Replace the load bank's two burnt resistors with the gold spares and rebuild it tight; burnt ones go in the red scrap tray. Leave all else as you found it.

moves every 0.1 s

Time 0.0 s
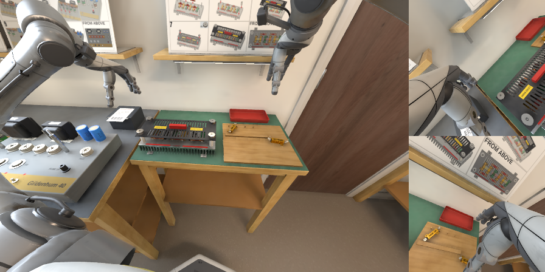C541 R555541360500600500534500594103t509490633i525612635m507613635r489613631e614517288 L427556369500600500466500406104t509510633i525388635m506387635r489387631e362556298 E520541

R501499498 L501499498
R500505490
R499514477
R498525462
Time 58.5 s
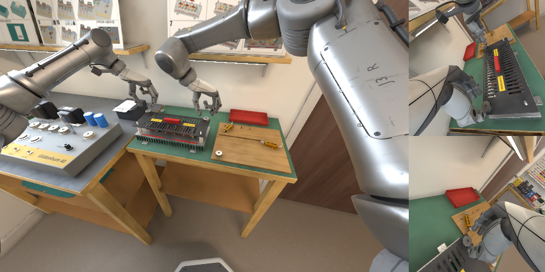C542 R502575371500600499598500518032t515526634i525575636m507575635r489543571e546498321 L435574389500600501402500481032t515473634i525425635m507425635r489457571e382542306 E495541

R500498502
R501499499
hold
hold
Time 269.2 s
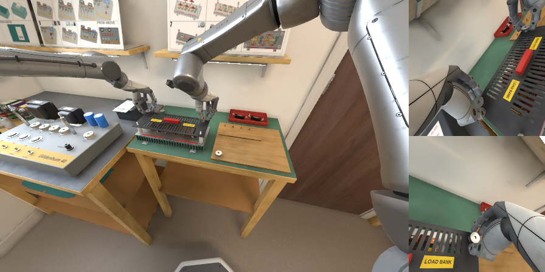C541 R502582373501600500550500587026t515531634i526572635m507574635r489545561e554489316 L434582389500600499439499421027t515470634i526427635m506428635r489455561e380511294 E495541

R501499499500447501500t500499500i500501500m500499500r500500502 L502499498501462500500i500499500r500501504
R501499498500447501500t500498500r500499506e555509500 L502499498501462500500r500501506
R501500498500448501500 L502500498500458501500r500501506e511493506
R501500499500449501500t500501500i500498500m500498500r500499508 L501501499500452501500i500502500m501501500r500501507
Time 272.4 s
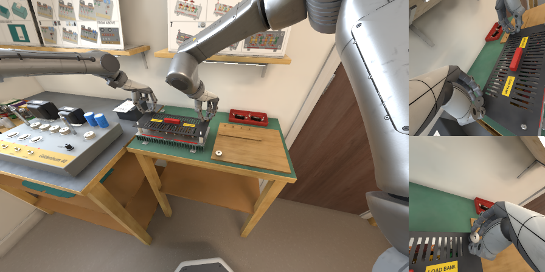C541 R502582372501600500571500571023t516532634i527572636m506572636r489546560e550490317 L434582389499600500424499435023t515469634i527429636m506429635r489454561e379515296 E495541

R501500500500448501500i500502499m500502500 L502499499501460500500m500498500r500501501
R502499499500448501500t500498500m500499500r500499502 L502498499501462500500t500501500i499499500r500502505
R502499499501448501500i499501500r500499506e555508500 L503499498501462500500t500501500m501500500r500503507e516477499
R502500499501449501500t500498500r500497507 L502500497500458500500r500502507e510494505
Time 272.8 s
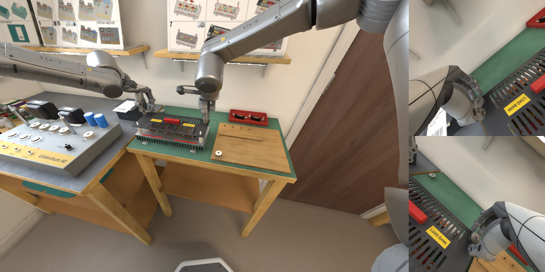C541 R501582372500600500497500600028t515529634i526574635m506573636r489545565e570489315 L435582388500600500476500403027t515471634i526427636m507427635r489457567e384501291 E495541

R502501499500450501500t500501500i499499500m501498499r500498508 L501501499500452501500t500499501i500503500r500501506
R502502499500454501500t501504500i499496500m501495500 L501501500501446501500t501496501i500506500m500504501
R503501501500461502500i500495500m500499500 L503500501501447501500i500506499e537492524
R502500500500476502500t501504500i500495500m500501500 L503499499501465501500t501494500i500501500m500505500
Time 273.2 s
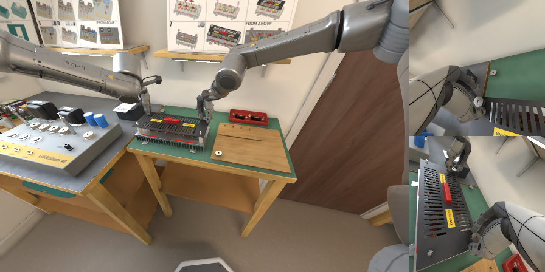C542 R502583372501600499445501584022t516532634i526570635m507571636r489543571e589501317 L435582388501600500539500408021t515468635i526431636m507430636r489457571e393499297 E495541

R501499500501490501500i500495500 L501499498500485501500t500498499i500502499m500501499
Rt500501499i499498499m500498499 L498499497500497501500t501492498i499504499m500504498r500499499
Rt500508498i499496499m500494499r500501498 Lt501487496i499508498m500508497r500500497
Rt501515496i499494498m500491498r500500497 L500499499t501484495i498510497m499510496r500500497
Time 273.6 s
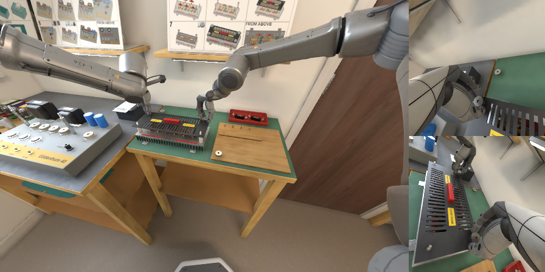C542 R502583372500600500438500579019t516533634i525568635m507569635r489544570e592503318 L435583388500600500551500414018t516466634i526432635m507431635r489457569e396498299 E495541

R501499498500502501500t501514496m500494498r500500497 L500499499500504500500t501483494r500500497
R500499498499515500500t501514496i499493498m500494498r500500497 L500499499499523500500t501484495r500500497
R499499498499530500500t501511497r500500497 L499499498499544500500t501484495r500500497e470511484
R498499498500541499500t500510497i499493498m499495498r500500497e451466494 L498499498500554499500t501484495r500499497
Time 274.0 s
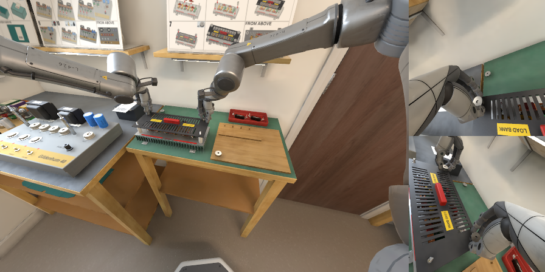C542 R502583372499600499462501593018t516534634i526568635m507569635r489544566e587498317 L435582388499600499512499401017t516465634i526432635m506431635r489457565e390500295 E495541

R499499498501547499500t501511497m499494498r500501497 L498499498501552499500t501484495r500499497
R499499499501550499500t501513497i499493498m500493498r500501497 L499498499501545499500t501484495r500499497
R500499499501551499500t501514496i498492498r500501497 L499499500500540499500t501484495r500499497
R500499499500551499500t501515495m500492497e442497502 L499499500500537500500t500484495
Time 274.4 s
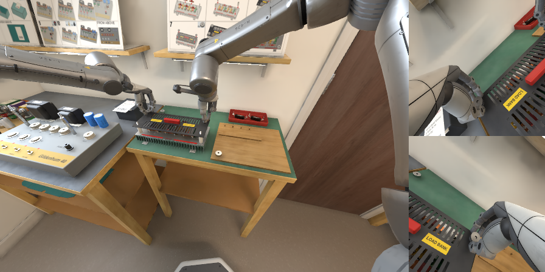C541 R502583372499600500531500595017t516534634i526568636m507569635r489545562e565488315 L435583388500600500452500412017t516466634i526432635m506432635r489455562e382505292 E495541

R499499499500551499500t501515495i498491497r500501498 L500499500500537500500t500484495m501508497r500499498
R500499499500552499500t501515495 L500499500500541500500t500484495r500498499
R500499499500551499500t501515495r500502499 L500498500500546499500t500484495e502543526
R500499499500550499500t501515495 L501498500499552499500t500484495
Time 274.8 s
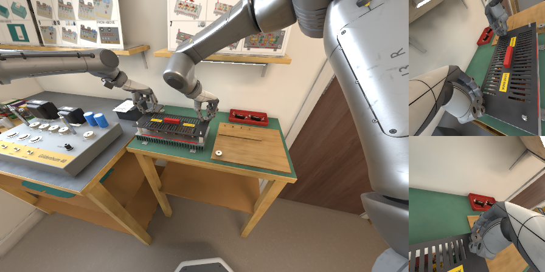C541 R502583373500600501587500549017t516535634i526568635m507569635r489547560e546491317 L434582388499600501411500455018t516466634i526432635m507431635r489453560e379519297 E495541

R500499499500547500500t501511497i499493498m500494498 L501498500499553499500t500488496i499507498m500506498e530536539
R500498498499530500500t500504499i500498499m500498499r500499500 L502498500499536499500t500496499i500502499m500502499
R501497498499509500500t500499500i499500500m500500499 L502497499500512499500t500501500i499500500m499500500
R501496498500482500500i499500500m500500499 L501496498500480500500i499499500m500499500
